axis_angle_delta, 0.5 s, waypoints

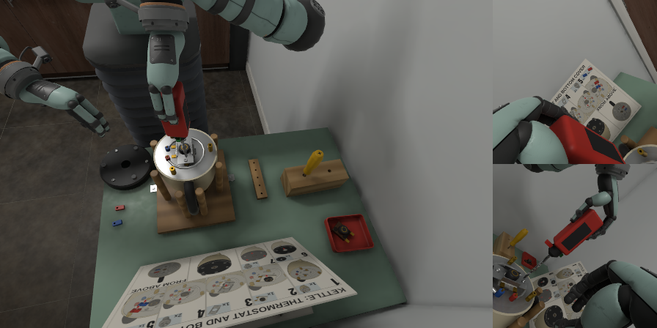R 406 -69 306, 24 35 -91, 52 75 42, 19, tips 12 23 105, 18 55 106, 3 55 105. L 441 82 384, -2 0 -100, -100 8 2, 35, tips 6 -12 104, 20 -59 105, 4 -61 105. Base. Camera 740 130 693, -47 17 -87, 19 98 8

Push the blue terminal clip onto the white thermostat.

right position: 1.4 -1.2 -1.0; rotation: -0.31 0.38 -0.87 8.7; gripper: 1.9; thumb: 0.0 0.0 0.0; index: 0.0 0.0 0.0; middle: 0.0 -0.1 0.0
left position: -0.2 0.8 1.6; rotation: 0.03 0.01 -1.00 2.0; gripper: 2.1; thumb: 1.0 -3.6 -1.1; index: -0.2 2.0 -0.7; middle: -0.1 1.3 -0.5
base: 0.0 0.0 0.0
